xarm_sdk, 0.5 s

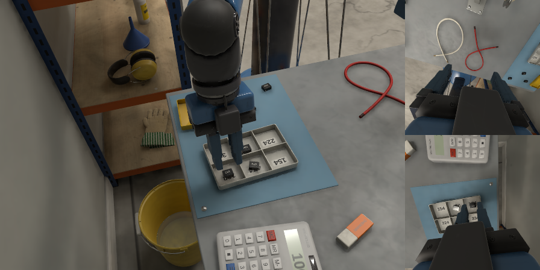R 624 -504 58, 24 -2 -97, -6 -100 0, 23. L 554 -98 197, 0 0 -100, 0 -100 0, 94. Camera 953 -629 528, -63 17 -76, 34 94 -8
right.set_servo_cartesian([623.6, -504.1, 58.2, 179.8, -14.0, -3.4])
right.set_gripper_position(209)
left.set_servo_cartesian([553.9, -98.2, 196.7, -180.0, 0.1, 0.0])
left.set_gripper_position(850)

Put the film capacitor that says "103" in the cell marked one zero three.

right.set_servo_cartesian([606.5, -527.3, 138.7, 179.9, -13.9, -3.5])
right.set_gripper_position(571)
left.set_servo_cartesian([553.8, -98.2, 196.9, -180.0, 0.0, 0.0])
